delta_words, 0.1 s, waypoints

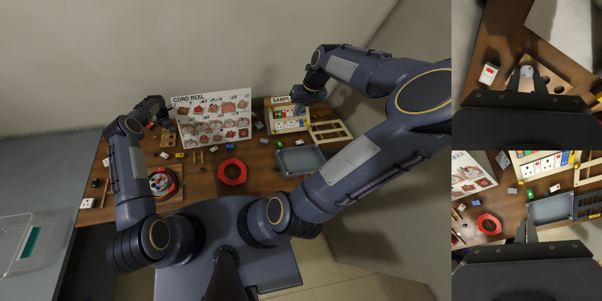R 300 471 454, 0 100 0, 100 0 -1, 3. L -349 757 585, 0 100 0, 59 0 -81, 27. Base. Camera 1587, 0 87 50, 100 0 0

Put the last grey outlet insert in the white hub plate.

R right 0 open 3 L up 28 near 1 tipaway 0 close 5
